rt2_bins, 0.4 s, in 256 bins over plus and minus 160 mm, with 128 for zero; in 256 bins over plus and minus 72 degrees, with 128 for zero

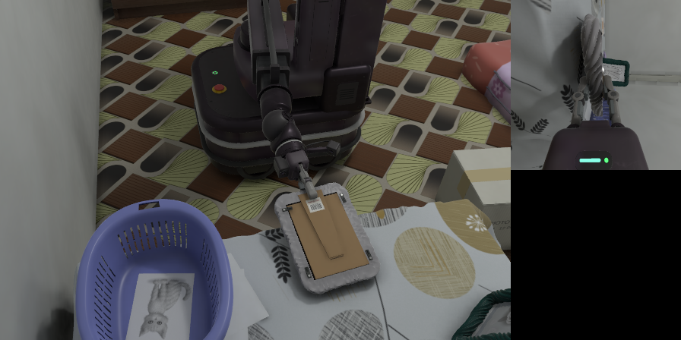R 121 758 61, -10 98 -17, 2 17 99, 18. Camera 366 1378 773, -15 -70 -70, -98 21 0

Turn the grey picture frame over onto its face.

0 128 127 113 119 124 129 136
